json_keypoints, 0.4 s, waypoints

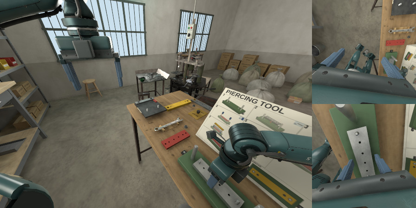R 337 -148 60, 2 2 -100, 70 -71 0, 62. L 369 257 361, 1 0 -100, 46 -89 0, 110. Base. Camera 116 21 475, 83 20 -53, 23 -97 0
{"right": {"points": [335.2, -150.2, 179.7, 308.5, -119.1, 59.8, 365.7, -177.6, 59.8]}, "left": {"points": [367.7, 257.1, 480.7, 398.4, 199.4, 360.9, 338.9, 315.0, 360.5]}, "base": [0.0, 0.0, 0.000]}

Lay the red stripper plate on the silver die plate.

{"right": {"points": [373.8, -114.4, 234.8, 338.3, -94.9, 114.7, 411.8, -130.8, 115.0]}, "left": {"points": [368.0, 257.8, 480.2, 398.7, 200.0, 360.4, 339.2, 315.6, 360.0]}, "base": [-0.3, -0.1, 0.000]}
